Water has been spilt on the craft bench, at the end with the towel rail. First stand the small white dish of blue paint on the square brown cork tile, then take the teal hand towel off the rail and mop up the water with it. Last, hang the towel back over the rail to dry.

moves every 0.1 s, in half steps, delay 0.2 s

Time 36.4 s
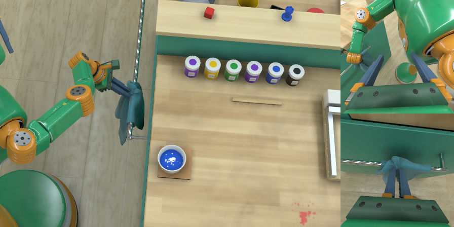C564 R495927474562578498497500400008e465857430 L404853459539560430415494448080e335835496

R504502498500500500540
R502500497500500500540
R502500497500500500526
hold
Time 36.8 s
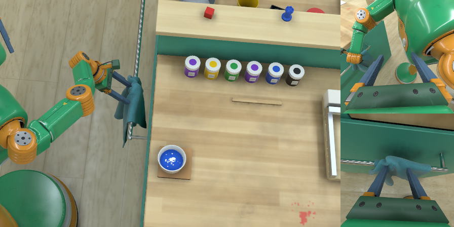C564 R495927474562578498497500400075e465857430 L404853460539560430415494448080e335835496

hold
hold
R503502495
hold
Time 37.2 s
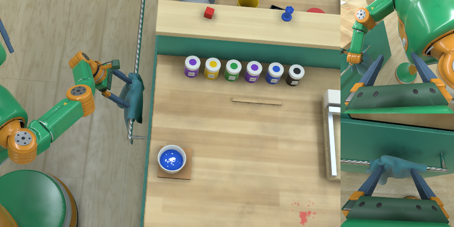C564 R495927475562578498497500400080e465857430 L404853460539560430415494448080e334835496

R502500497
hold
hold
hold
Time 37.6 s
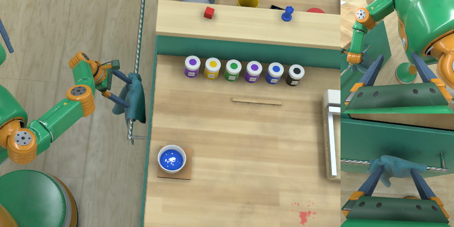C564 R495927475562578498497500400080e465857430 L404853460539560430415494448080e334835496

R492484498
R483466497499502502500
R480444498
R480424498
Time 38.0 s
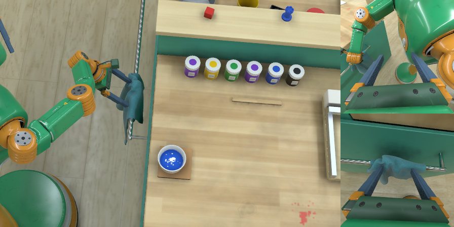C564 R493924475562579498497500400080e466855430 L405853460538560430415494448080e334835496

R485410498500502500500
R489406498
R495412497499502502500
R495422497
